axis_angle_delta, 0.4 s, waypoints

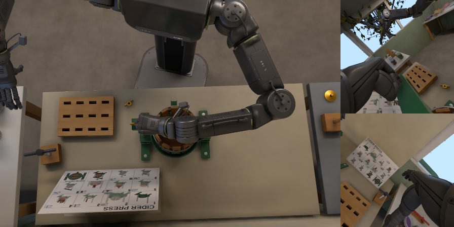R 432 -399 1141, 10 4 -99, 94 34 11, 81, tips 13 -31 89, 18 110 90, 3 111 91, -10 111 88, -26 106 69. L 434 4 1065, -6 -33 -94, -8 94 -32, 0, tips 18 -37 67, 14 -42 105, 5 -37 62, -8 -34 55, -19 -32 50. Base. Camera 591 137 2048, -20 -5 -98, -23 97 0

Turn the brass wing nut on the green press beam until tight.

right position: 0.0 0.0 0.0; rotation: -0.99 0.04 -0.12 0.1; thumb: 0.0 0.0 0.0; index: 0.0 0.0 0.1; middle: 0.0 -0.1 0.0; ring: 0.0 0.0 0.0; little: 0.0 0.0 0.0
left position: 3.9 -1.4 -0.1; rotation: 0.29 0.92 -0.25 0.2; thumb: 0.0 0.0 0.0; index: -0.1 0.0 0.0; middle: 0.0 0.0 0.0; ring: 0.0 0.0 0.0; little: 0.0 0.0 0.0
base: 0.0 0.0 0.0
